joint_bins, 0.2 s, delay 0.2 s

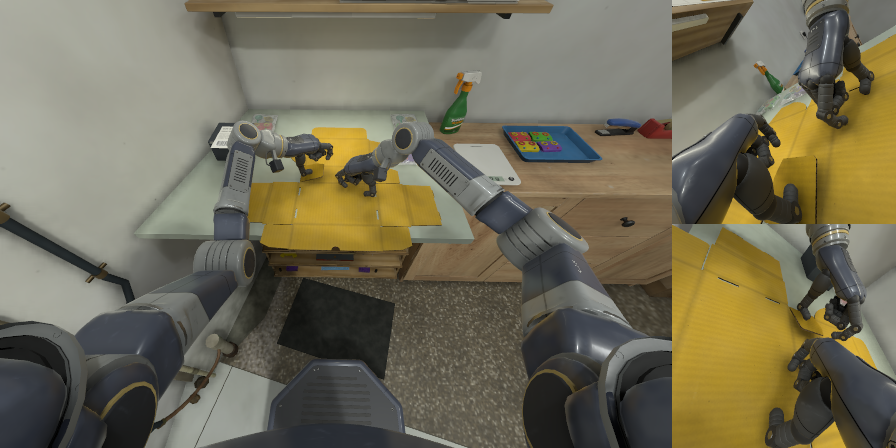R joints 23 70 -71 63 82 -64 -31, 605 -45 2, 0 1 -100, 46 89 1, 34, tips 16 13 109, 15 81 110, 6 44 75, -10 40 66, -21 39 60. L joints 2 56 1 46 54 -73 -65, 687 64 27, 20 -36 -91, -46 79 -41, 33, tips 15 -14 110, 15 -81 110, 6 -43 74, -10 -40 66, -21 -39 60. Torso joints 503. Base. Camera 106 2 506, 60 1 -80, 2 -100 0

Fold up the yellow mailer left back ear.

128 128 128 128 128 128 128 98 128 127 129 128 128 128 128 128 128 128 128 128 128 128 128 135 142 124 122 122 114 133 91 128 128 128 128 128 128 128 128 128 128 128 128 128 128 128 128 128 128 128
